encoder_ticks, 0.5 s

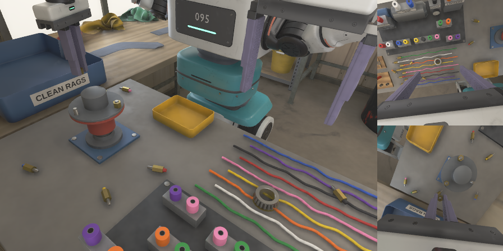R joints 121 39 -100 98 -65 96 -53, 443 -179 1026, 1 0 -100, 93 36 1, 16. L joints 143 60 -110 97 120 -113 39, 380 339 1119, 0 0 -100, 0 -100 0, 128. Torso joints 291. Base. Camera 740 432 1326, -62 -49 -62, -63 77 2
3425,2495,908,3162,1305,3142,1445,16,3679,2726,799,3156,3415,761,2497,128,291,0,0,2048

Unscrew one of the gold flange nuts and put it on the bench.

3456,2638,815,3332,1275,3075,1954,0,3679,2725,800,3155,3415,760,2497,128,290,0,0,2048
